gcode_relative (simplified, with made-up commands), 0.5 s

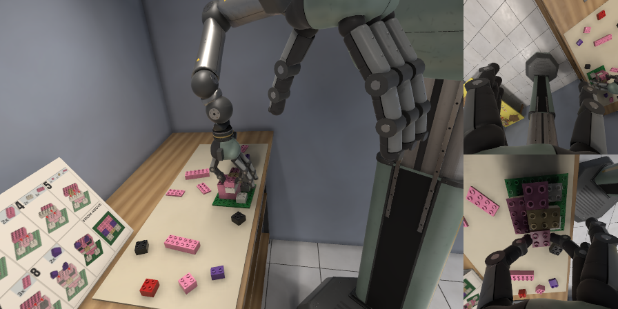R 288 -392 96, -1 1 -100, -61 79 1, 24, tips 0 -22 144, 23 79 145, 0 20 146, -23 78 145. L 440 51 453, 0 0 -100, 0 -100 0, 126, tips 0 76 145, 23 -74 147, 0 -74 147, -23 -74 147. Base. Camera 673 204 555, -50 -73 -46, -79 60 -11

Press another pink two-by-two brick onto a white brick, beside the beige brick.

T1 G91 G1 X-0.5 Y0.4 Z-10.7 A0.0 B0.0 C0.0 S9.3
T2 G91 G1 X-0.1 Y0.4 Z0.0
